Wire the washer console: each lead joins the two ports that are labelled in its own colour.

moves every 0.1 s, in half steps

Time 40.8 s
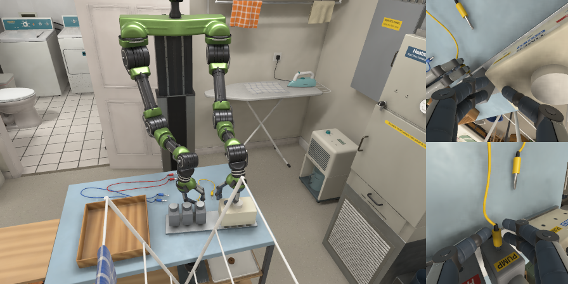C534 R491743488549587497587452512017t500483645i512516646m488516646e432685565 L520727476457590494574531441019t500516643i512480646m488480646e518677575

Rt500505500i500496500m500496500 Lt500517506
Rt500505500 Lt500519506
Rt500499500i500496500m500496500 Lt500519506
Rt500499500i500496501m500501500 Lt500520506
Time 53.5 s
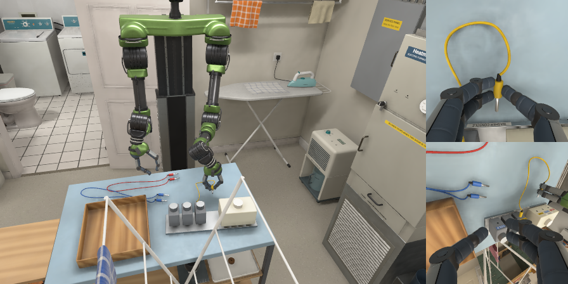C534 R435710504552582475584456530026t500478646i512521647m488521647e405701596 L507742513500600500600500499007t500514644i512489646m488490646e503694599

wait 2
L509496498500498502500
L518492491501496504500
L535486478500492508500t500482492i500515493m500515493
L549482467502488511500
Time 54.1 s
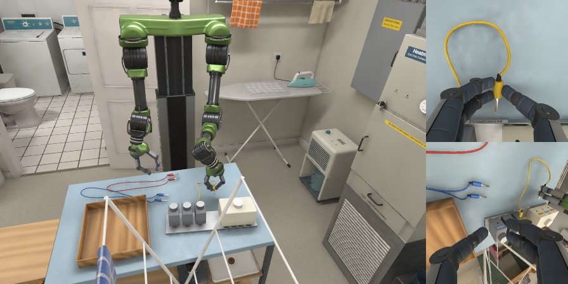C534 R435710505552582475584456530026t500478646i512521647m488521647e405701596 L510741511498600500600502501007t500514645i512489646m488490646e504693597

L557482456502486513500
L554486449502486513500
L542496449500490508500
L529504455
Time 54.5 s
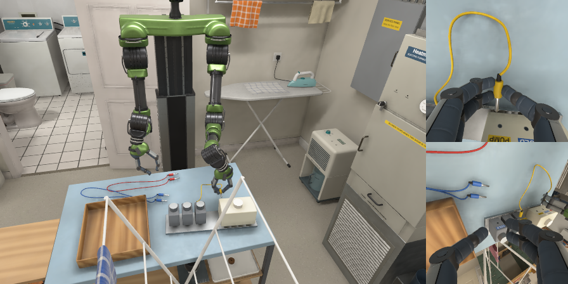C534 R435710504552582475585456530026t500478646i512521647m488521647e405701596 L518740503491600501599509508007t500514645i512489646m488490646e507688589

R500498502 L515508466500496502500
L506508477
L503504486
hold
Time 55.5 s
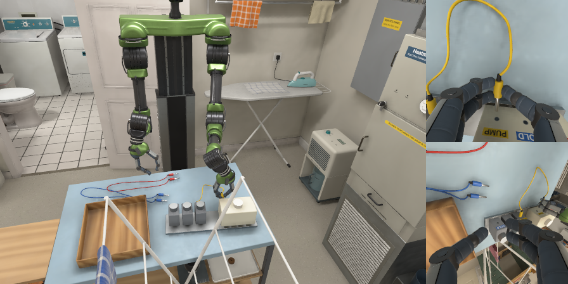C534 R435710504552582475584456530026t500478646i512521647m488521647e405701595 L520741498491600501599509510007t500514645i512489646m488490646e508684583

L506502481
L504502480
L503500482500500500500
L503500484
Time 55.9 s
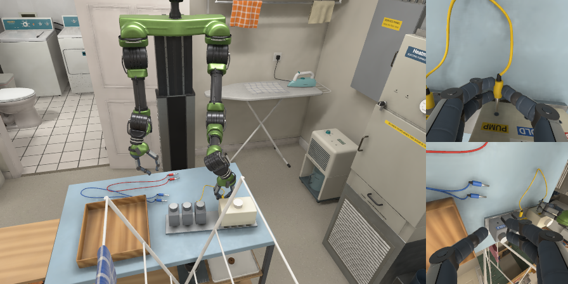C534 R435710504552582475584456530026t500478646i512521647m488521647e405701595 L520742494491600502599509510007t500514645i512489646m488490646e509681579

L503498484
L503498484
L503498486t500483493m500516493
L503496486
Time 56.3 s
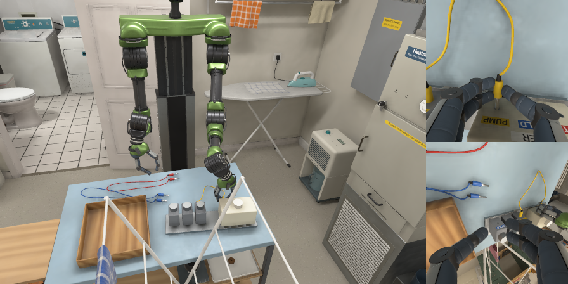C534 R435710504552582475584456530026t500478646i512521647m488521647e405701596 L521742492491600502599509510007t500514645i512489646m488490646e509679575

L503498486
L502498488
L502498488
hold
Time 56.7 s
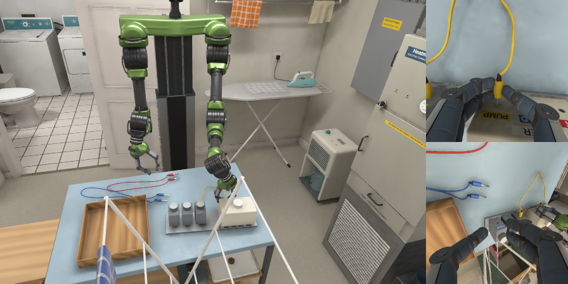C534 R435710505552582475584456530026t500478646i512521647m488521647e405701596 L521742490491600502599509510007t500514645i512489646m488490646e509676573

hold
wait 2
Lt500487495i500511495m500512495
Lt500495498i500504498m500504498
Lt500501500i500499500m500499500
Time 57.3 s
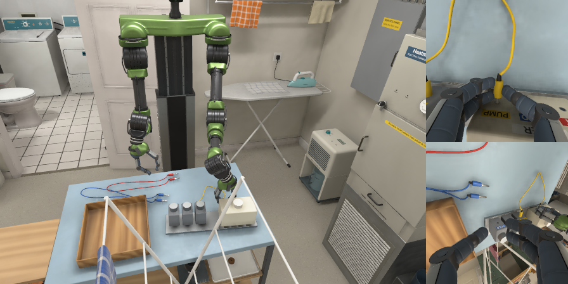C534 R435710504552582475584456530026t500478646i512521647m488521647e405701595 L521742489491600502599509510008t500515645i512489646m488490646e509676573

Lt500502500i500498500m500498500
Lt500503500i500497500m500497500
Lt500504500i500496500m500496500
Li500497500m500497500
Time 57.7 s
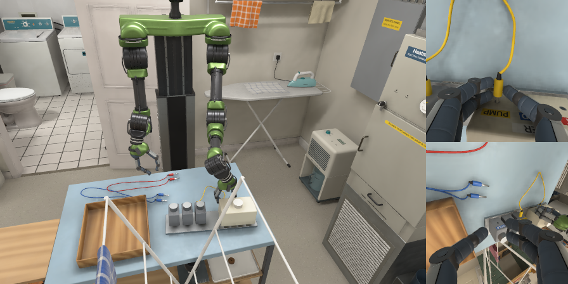C534 R435710504552582475584456530026t500478646i512521647m488521647e405701595 L521742489491600502599509510014t500518645i512486646m488487646e509676572

Lt500501500i500496500m500495500
hold
hold
L501498506i500498500
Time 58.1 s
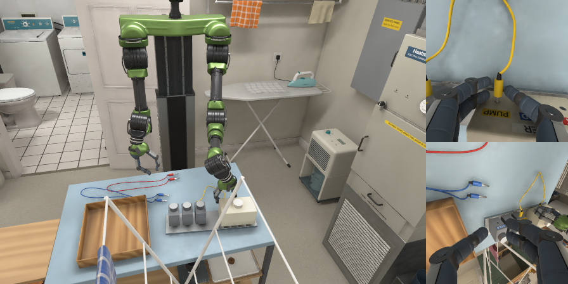C534 R435710504552582475584456530026t500478646i512521647m488521647e405701596 L521742489491600502599509510020t500519645i512482646m488482646e509676573

L500500510494498499500t500501500
L499500516486494497500m500499500
L498500522478492498500
L500500522478492498500
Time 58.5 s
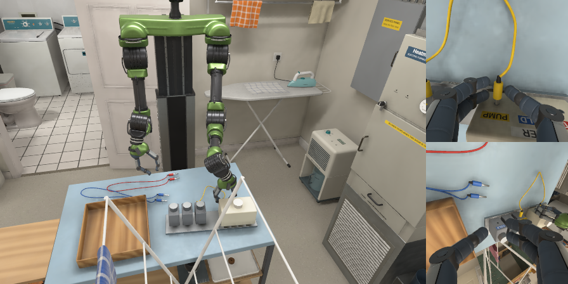C534 R435710504552582475584456530026t500478646i512521647m488521647e405701596 L521742490492600496599509512022t500520645i512481646m488481646e509680577

L501500518482494499500
hold
hold
L500500502500500500500t500497500i500503500m500504500
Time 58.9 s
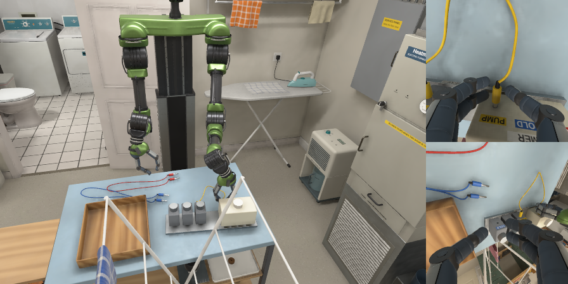C534 R435710504552582475584456530026t500478646i512521647m488521647e405701595 L521742492492599488599509514022t500520645i512481646m488481646e509685583

Lt500496500i500504500
L500498502m500504500
Lt500496500i500504500m500504500
Lt500496500i500504500m500504500
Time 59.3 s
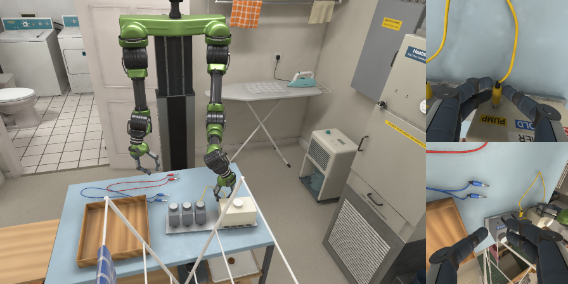C534 R435710504552582475584456530026t500478646i512521647m488521647e405701595 L521742492492599488599509513014t500516645i512485646m488485646e508685583

Lt500496500i500504500m500504500
Lt500501500i500504500m500502500
Li500504500m500499500
Li500504500
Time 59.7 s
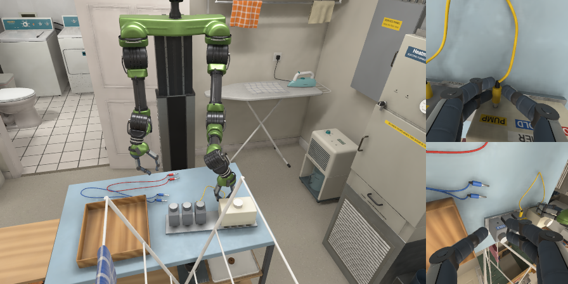C534 R435710504552582475584456530026t500478646i512521647m488521647e405701596 L521742492492599488599509513011t500516645i512489646m488487647e509685583

Li500504500
Li500505500
Lt500494498i500504498m500506498
Lt500480491i500514493m500517493
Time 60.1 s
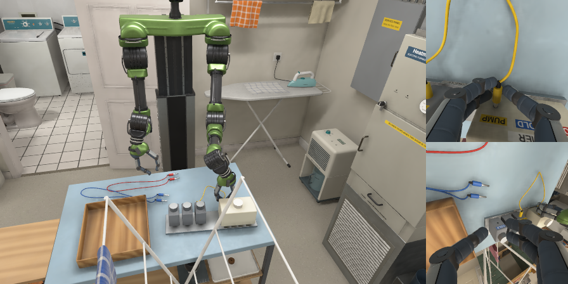C534 R435710504552582475584456530026t500478646i512521647m488521647e405701596 L521742492492599488599509513010t500516645i512492647m488486647e508685583

Lt500468481i500524486m500526487
Lt500467479i500526485m500527486
hold
hold
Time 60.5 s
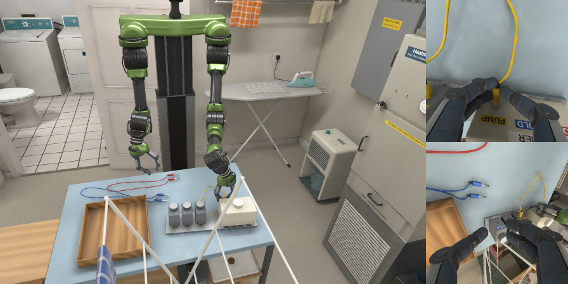C534 R435710504552582475584456530026t500478646i512521647m488521647e405701595 L521742492492599488599509513004t500512643i512492646m488489646e509685583

Lt500470481
hold
hold
hold
L500498500
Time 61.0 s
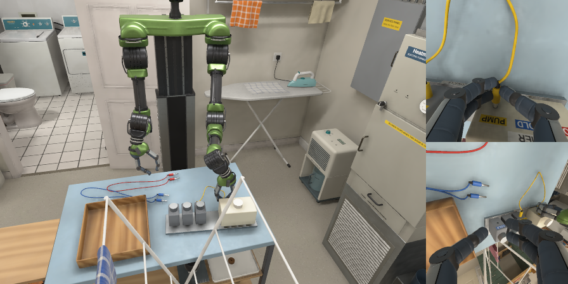C534 R435710504552582475584456530026t500478646i512521647m488521647e405701596 L521742492492599489599509513004t500512643i512492646m488489646e509685583

L500498498
L501498494
L501498492
L502498490
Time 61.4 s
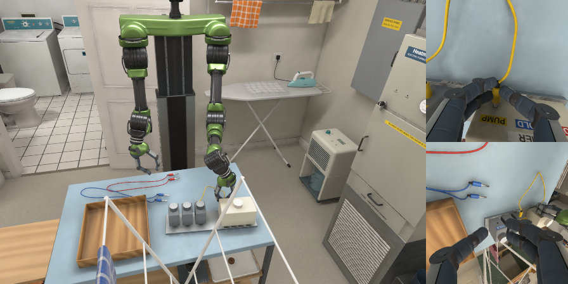C534 R435710505552582475584456530026t500478646i512521647m488521647e405701595 L521742492492599489599509513004t500511643i512492646m488489646e509684582

L502498490
L502498488
L503498486
L503496484
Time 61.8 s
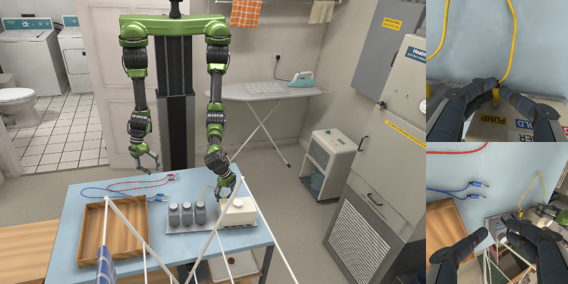C534 R435710505552582475584456530026t500478646i512521647m488521647e406701595 L521743491492599490599509514004t500511642i512492646m488488646e509683581

L503496484
L503496482
L503498484
L503498486
